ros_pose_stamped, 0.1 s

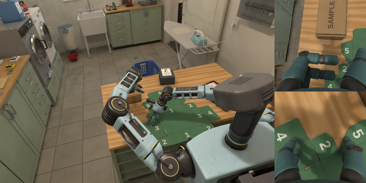R 556 148 913, 17 42 -89, 92 -38 0, 112, tips 19 -66 131, 19 66 131, -19 66 131, -19 -67 131. L 656 270 1072, 46 17 -87, 8 -98 -15, 54, tips 19 92 115, 19 21 85, -19 21 85, -19 93 115. Base. Camera -218 365 1756, 78 -14 -62, -23 -97 -8
right_pose: {position: {x: 0.5563, y: 0.1475, z: 0.9130}, orientation: {x: -0.808, y: -0.541, z: -0.193, w: 0.128}}
right_gripper: {position: 0.1117}
right_thumb: {thumb_x: 0.0185, thumb_y: -0.0661, thumb_z: 0.1310}
right_index: {index_x: 0.0186, index_y: 0.0660, index_z: 0.1312}
right_middle: {middle_x: -0.0186, middle_y: 0.0661, middle_z: 0.1310}
right_ring: {ring_x: -0.0186, ring_y: -0.0666, ring_z: 0.1307}
left_pose: {position: {x: 0.6556, y: 0.2703, z: 1.0723}, orientation: {x: -0.967, y: -0.021, z: -0.240, w: 0.085}}
left_gripper: {position: 0.0545}
left_thumb: {thumb_x: 0.0186, thumb_y: 0.0921, thumb_z: 0.1152}
left_index: {index_x: 0.0186, index_y: 0.0215, index_z: 0.0852}
left_middle: {middle_x: -0.0186, middle_y: 0.0215, middle_z: 0.0852}
left_ring: {ring_x: -0.0186, ring_y: 0.0929, ring_z: 0.1146}
base: {forward: 0.0000, left: 0.0000, turn_left: 0.000}

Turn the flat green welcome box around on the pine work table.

right_pose: {position: {x: 0.5542, y: 0.1489, z: 0.9061}, orientation: {x: -0.804, y: -0.547, z: -0.193, w: 0.133}}
right_thumb: {thumb_x: 0.0186, thumb_y: -0.0658, thumb_z: 0.1312}
right_index: {index_x: 0.0186, index_y: 0.0654, index_z: 0.1311}
right_middle: {middle_x: -0.0186, middle_y: 0.0525, middle_z: 0.1351}
right_ring: {ring_x: -0.0186, ring_y: -0.0609, ring_z: 0.1336}
left_pose: {position: {x: 0.6563, y: 0.2706, z: 1.0717}, orientation: {x: -0.967, y: -0.021, z: -0.240, w: 0.085}}
left_gripper: {position: 0.0542}
left_thumb: {thumb_x: 0.0186, thumb_y: 0.0916, thumb_z: 0.1146}
left_index: {index_x: 0.0186, index_y: 0.0216, index_z: 0.0853}
left_middle: {middle_x: -0.0186, middle_y: 0.0216, middle_z: 0.0853}
left_ring: {ring_x: -0.0186, ring_y: 0.0932, ring_z: 0.1143}
